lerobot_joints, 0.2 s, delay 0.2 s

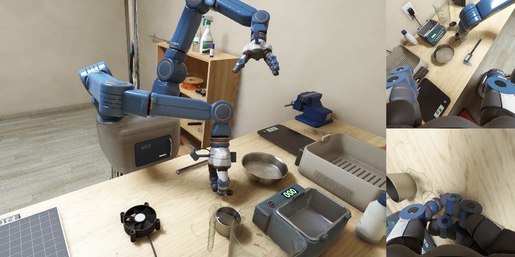R joints 9 80 62 73 71 -84 92, 636 -10 21, 41 -23 -88, -77 42 -47, 0, tips 0 -24 117, 15 -6 111, -15 -19 89. L joints 16 -3 -6 105 31 57 -7, 444 288 303, 53 -52 -67, -78 -62 -14, 115, tips 0 72 116, 15 -71 117, -15 -71 117. Torso joints 151. Camera 1033 -416 495, -72 53 -46, 57 82 6
{"right_j1.pos": 8.8, "right_j2.pos": 79.6, "right_j3.pos": 61.8, "right_j4.pos": 72.7, "right_j5.pos": 70.6, "right_j6.pos": -84.2, "right_j7.pos": 91.5, "right_grip.pos": 0, "right_thumb_x.pos": 0.0, "right_thumb_y.pos": -24.0, "right_thumb_z.pos": 117.3, "right_index_x.pos": 14.7, "right_index_y.pos": -5.9, "right_index_z.pos": 110.8, "right_middle_x.pos": -15.1, "right_middle_y.pos": -18.9, "right_middle_z.pos": 88.6, "left_j1.pos": 16.5, "left_j2.pos": -3.4, "left_j3.pos": -6.4, "left_j4.pos": 105.1, "left_j5.pos": 31.5, "left_j6.pos": 57.0, "left_j7.pos": -6.5, "left_grip.pos": 100, "left_thumb_x.pos": 0.0, "left_thumb_y.pos": 72.0, "left_thumb_z.pos": 115.6, "left_index_x.pos": 15.2, "left_index_y.pos": -70.7, "left_index_z.pos": 117.3, "left_middle_x.pos": -15.2, "left_middle_y.pos": -70.7, "left_middle_z.pos": 117.3, "t1.pos": 150.9}

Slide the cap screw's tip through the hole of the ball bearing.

{"right_j1.pos": 8.6, "right_j2.pos": 78.8, "right_j3.pos": 63.4, "right_j4.pos": 72.4, "right_j5.pos": 71.0, "right_j6.pos": -85.8, "right_j7.pos": 90.6, "right_grip.pos": 0, "right_thumb_x.pos": 0.0, "right_thumb_y.pos": -21.8, "right_thumb_z.pos": 116.4, "right_index_x.pos": 13.9, "right_index_y.pos": -9.5, "right_index_z.pos": 107.6, "right_middle_x.pos": -15.0, "right_middle_y.pos": -19.1, "right_middle_z.pos": 88.2, "left_j1.pos": 16.5, "left_j2.pos": -3.4, "left_j3.pos": -6.4, "left_j4.pos": 105.0, "left_j5.pos": 31.5, "left_j6.pos": 57.0, "left_j7.pos": -6.5, "left_grip.pos": 100, "left_thumb_x.pos": 0.0, "left_thumb_y.pos": 72.0, "left_thumb_z.pos": 115.6, "left_index_x.pos": 15.2, "left_index_y.pos": -70.7, "left_index_z.pos": 117.3, "left_middle_x.pos": -15.2, "left_middle_y.pos": -70.7, "left_middle_z.pos": 117.3, "t1.pos": 150.7}
